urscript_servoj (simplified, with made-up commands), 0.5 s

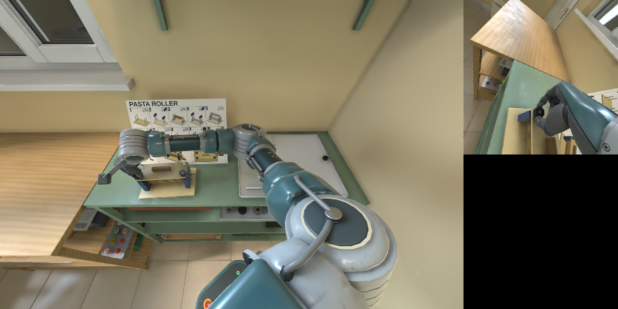R joints 64 28 -70 99 45 -71 38, 579 33 121, 0 -2 -100, 87 48 0, 7, tips 9 33 123, 17 63 125, 7 45 63, -10 43 56, -22 42 51. Torso joints 721. Base. Head -39 50. Camera 114 -50 618, 50 -40 -77, -63 -78 0
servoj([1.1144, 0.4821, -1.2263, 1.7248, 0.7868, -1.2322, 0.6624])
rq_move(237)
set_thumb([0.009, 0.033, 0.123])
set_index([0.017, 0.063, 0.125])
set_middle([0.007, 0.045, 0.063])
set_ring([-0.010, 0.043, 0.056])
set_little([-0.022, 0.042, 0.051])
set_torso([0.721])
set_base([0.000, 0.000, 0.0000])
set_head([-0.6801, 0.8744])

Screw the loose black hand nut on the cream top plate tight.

servoj([1.1043, 0.4597, -1.2242, 1.7399, 0.7021, -1.3135, 0.8121])
rq_move(255)
set_thumb([0.029, 0.074, 0.098])
set_index([0.024, 0.024, 0.102])
set_ring([-0.011, 0.043, 0.056])
set_little([-0.021, 0.041, 0.051])
set_base([0.000, 0.000, -0.0002])
